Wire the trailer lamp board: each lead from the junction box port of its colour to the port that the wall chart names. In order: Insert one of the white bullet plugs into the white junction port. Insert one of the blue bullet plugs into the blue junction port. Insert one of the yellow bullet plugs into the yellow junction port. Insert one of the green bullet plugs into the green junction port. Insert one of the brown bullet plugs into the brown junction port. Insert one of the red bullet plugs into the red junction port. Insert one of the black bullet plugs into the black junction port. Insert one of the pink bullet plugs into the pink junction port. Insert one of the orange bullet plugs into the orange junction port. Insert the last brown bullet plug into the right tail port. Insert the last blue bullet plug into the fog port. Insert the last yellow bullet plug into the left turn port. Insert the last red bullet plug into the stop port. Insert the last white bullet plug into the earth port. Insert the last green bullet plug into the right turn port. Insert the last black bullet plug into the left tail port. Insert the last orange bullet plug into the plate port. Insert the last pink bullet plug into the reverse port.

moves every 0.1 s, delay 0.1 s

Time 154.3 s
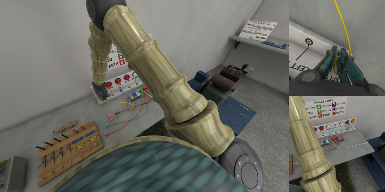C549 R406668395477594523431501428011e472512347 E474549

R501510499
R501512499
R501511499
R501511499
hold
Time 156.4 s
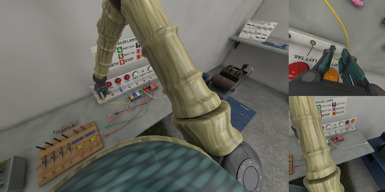C549 R411650389469594516423485438022e488500350 E474549

R512471482481515515500
R512483476479515513500
R513496471477514511500
R514505466475513510500
R515509464475513509500
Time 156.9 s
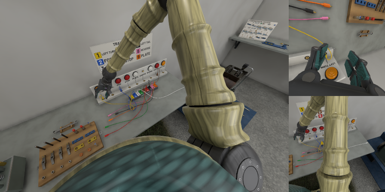C549 R417640375449586494418449474062e524501366 E474549

R515511464474513508500
R515512462474513507500
R515513462474512507500
R514513462473512506500
R515513461473512504500
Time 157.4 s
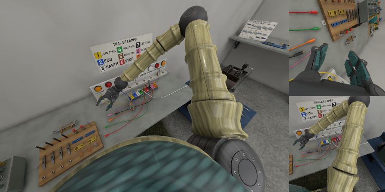C549 R425646355433569472426437521062e553527382 E474549

R515514459473511503500
R515514458473511502500
R515515457472511500500
R515516457472510499500
R511519460473510498500
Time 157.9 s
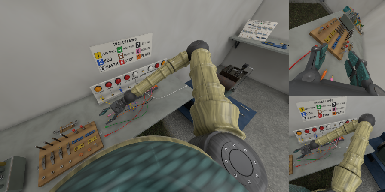C549 R433654332424549457437457564062e574561387 E474549

R507522465473511497500
R503525474476510496500
R499525483480509495500
R497520491486507496500
R497514496492505498500
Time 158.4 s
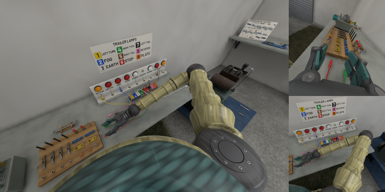C549 R435666318418535454449495586062e583594383 E474549

R498508499
R499503499499500500500
hold
hold
hold
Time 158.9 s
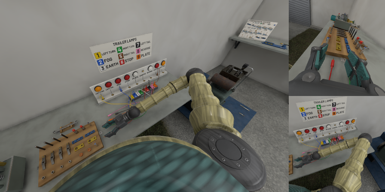C549 R434669317418534454451499587062e584601382 E474549

R499503499500500500460
R498508498500500500460
R497514497500499500460
R496518497500498500466
R497517498
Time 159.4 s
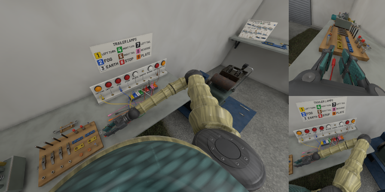C549 R433672317418534454451499587026e583604382 E474549

R498514498
R499509499
R500505500
R500502500
hold
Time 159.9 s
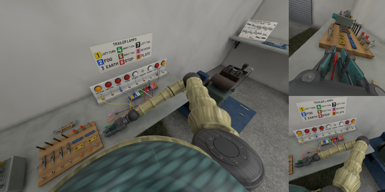C549 R432679316418533453450499586017e581609381 E474549

hold
hold
hold
R499500499
R498500499500500500483
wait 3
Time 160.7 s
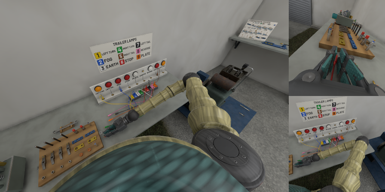C549 R432679316418533453450499586011e581609381 E474549

R500499500
R501496500
R502491502501500500500
R505482507503499500500
R507475514506499501500
R509468523512498503500
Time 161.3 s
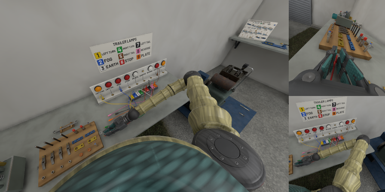C549 R433674317418534453450497586011e582604382 E474549

R511463531517496505500
R512461538520496505500
R512462541523496506500
R512463542524496505500
R513465542523496504500
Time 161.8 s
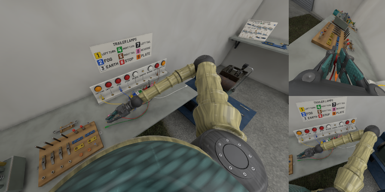C549 R439657333418540460447470579011e591577383 E474549

R514471543522496502500
R514478544522497500500
R516486548523497497500e504450490
R518493551524496494500
R518498551524494491500
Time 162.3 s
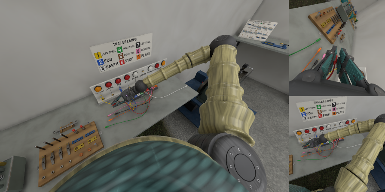C549 R448641359418552475443436552011e598550377 E474549

R517500550524493489500
R515500549524492487500
R515499548524492486500
R515500547523491485500
R515500547522490483500
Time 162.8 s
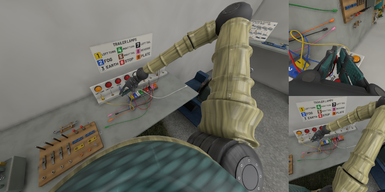C549 R458640386433574493426434513011e587521372 E474549

R515500549521490482500
R515501550520490482500e444462486
R514504549519489483500e445473489
R513508549518488483500e441480492
R507515545516487483500e438491497
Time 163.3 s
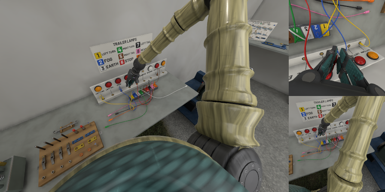C549 R466639410455589511412458480011e561500366 E474549

R501524538514486483500e437502501
R496531530511486484500
R493534523508488487500
R494533515505491491500
R494528509503494494500
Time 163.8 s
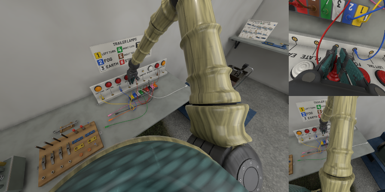C549 R468652432479594526414494449011e533503368 E474549

R496519505502497497500
R498511502
R500505500
hold
hold
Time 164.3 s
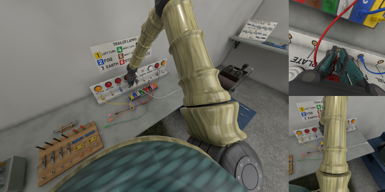C549 R466661435482595527417501444011e523509370 E474549

hold
hold
hold
R497507497
R494513496
R495513497
